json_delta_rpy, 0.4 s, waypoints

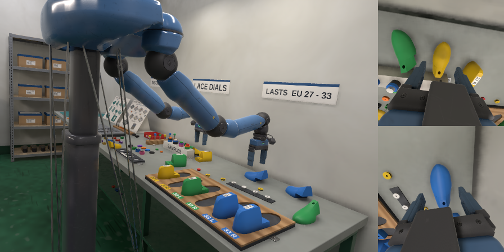R 687 -203 90, 0 0 -100, 100 0 0, 85. L 694 268 91, 0 0 -100, -4 -100 0, 73. Base. Camera -360 -992 436, 59 79 -15, 80 -59 9

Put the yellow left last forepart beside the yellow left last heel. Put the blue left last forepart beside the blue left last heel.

{"right": {"position": {"x": 0.2, "y": 0.0, "z": -72.7}, "rotation": {"roll": 0.5, "pitch": 0.1, "yaw": 0.5}}, "left": {"position": {"x": 1.0, "y": -1.0, "z": -74.0}, "rotation": {"roll": -0.2, "pitch": 0.1, "yaw": 0.0}}, "base": {"forward": 0.0, "left": -0.1, "turn_left": 0.0}}
